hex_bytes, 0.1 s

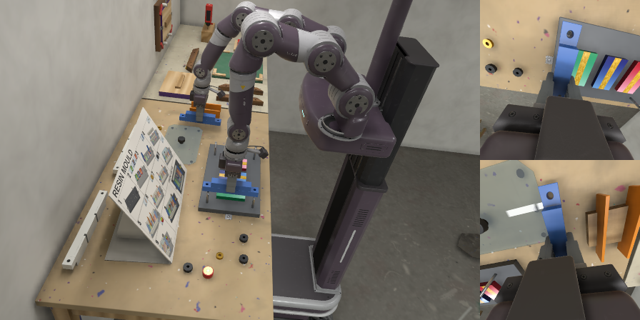R -81 867 1371, 0 100 0, 8 0 100, 26. L 58 803 876, 0 100 0, 4 0 100, 26. Base. Camera 922, 7 62 78, 99 -11 0

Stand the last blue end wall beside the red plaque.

72E70478C7FD807832FD0800800800800800800FFF800800800
